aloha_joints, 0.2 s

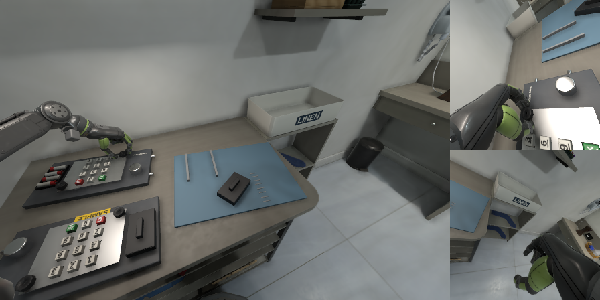R joints 136 91 -95 122 93 -94 32, 350 -383 236, -1 0 -100, 100 0 -1, 28, tips 15 17 124, 15 77 125, 6 43 74, -10 40 66, -21 39 60. L joints 87 76 -87 72 115 -63 -48, 498 494 46, -1 0 -100, -81 59 1, 29, tips 15 -25 124, 24 -68 125, 5 -69 125, -10 -42 59, -22 -41 54. Torso joints 292. Base. Head 10 41. Camera 103 16 470, 75 13 -65, 18 -98 0
[1.517, 1.334, -1.526, 1.253, 2.015, -1.095, -0.830, 0.30, 0.015, -0.025, 0.124, 0.024, -0.068, 0.125, 0.005, -0.069, 0.125, -0.010, -0.042, 0.059, -0.022, -0.041, 0.054, 2.382, 1.581, -1.664, 2.137, 1.615, -1.640, 0.559, 0.29, 0.015, 0.017, 0.124, 0.015, 0.077, 0.125, 0.006, 0.043, 0.074, -0.010, 0.040, 0.066, -0.021, 0.039, 0.060, 0.292, 0.000, 0.000, 0.000, 0.179, 0.710]

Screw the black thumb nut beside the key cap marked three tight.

[1.534, 1.420, -1.553, 1.467, 1.736, -0.921, -0.278, 0.31, 0.015, -0.025, 0.124, 0.023, -0.069, 0.125, 0.006, -0.069, 0.125, -0.010, -0.041, 0.063, -0.022, -0.041, 0.057, 2.383, 1.581, -1.664, 2.137, 1.615, -1.640, 0.560, 0.30, 0.015, 0.017, 0.125, 0.015, 0.077, 0.125, 0.006, 0.043, 0.074, -0.010, 0.040, 0.066, -0.021, 0.039, 0.060, 0.292, 0.000, 0.000, 0.000, 0.179, 0.710]
